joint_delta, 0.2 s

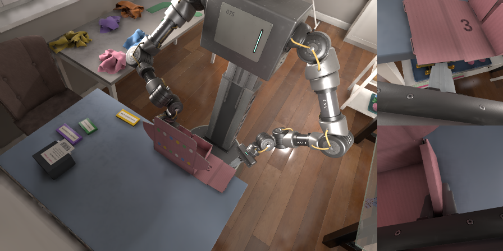R joints 43 22 -79 98 -66 -64 -40, 455 -116 22, 40 2 -92, 5 -100 0, 9. L joints 21 48 -108 106 52 -27 -133, 347 228 -6, 72 -34 -60, -38 -92 8, 0. Torso joints 852. Base. Camera 961 305 1016, -53 -30 -79, -60 79 10

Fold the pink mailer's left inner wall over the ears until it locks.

R502508482509540499464491 L504522503539513516557500 B500500500
